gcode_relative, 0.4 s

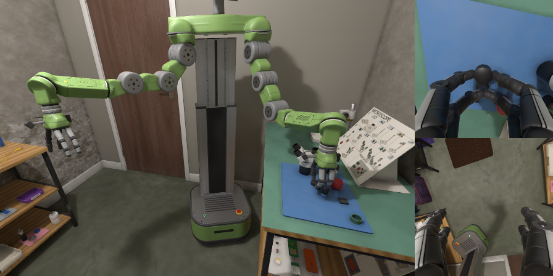R 432 -698 996, 15 2 -99, -58 -81 -11, 126, tips 18 -74 147, 18 74 147, -18 74 147, -18 -74 147. L 582 331 837, 0 4 -100, -96 27 1, 25, tips 18 19 146, 18 -22 146, -18 -5 141, -18 6 142. Base. Camera 1175 -187 1348, -90 9 -42, 11 99 -3

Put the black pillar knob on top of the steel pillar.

T1 G91 G1 X-0.1 Y0.2 Z0.3
T2 G91 G1 X-34.6 Y80.8 Z34.2 A0.0 B-5.6 C11.6 S9.7
T2 M100 (thumb) 0.0 3.2 2.2
T2 M100 (index) 0.0 -4.1 3.0
T2 M100 (middle) 0.0 -4.1 2.4
T2 M100 (ring) 0.0 4.3 2.4
